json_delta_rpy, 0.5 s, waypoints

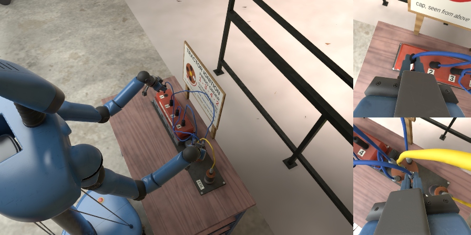R 631 -278 991, 57 23 -79, 43 -90 5, 11. L 759 201 1002, 60 -4 -80, -13 -99 -5, 14. Base. Camera 41 -757 2319, 39 45 -81, 77 -64 1

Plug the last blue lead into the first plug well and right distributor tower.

{"right": {"position": {"x": 8.6, "y": 1.4, "z": -14.9}, "rotation": {"roll": 4.4, "pitch": -0.9, "yaw": -1.3}, "grip": 0.00}, "left": {"position": {"x": 6.2, "y": -0.6, "z": -16.6}, "rotation": {"roll": -3.5, "pitch": -3.0, "yaw": 2.9}, "grip": 0.00}, "base": {"forward": 0.2, "left": 0.0, "turn_left": 0.0}}
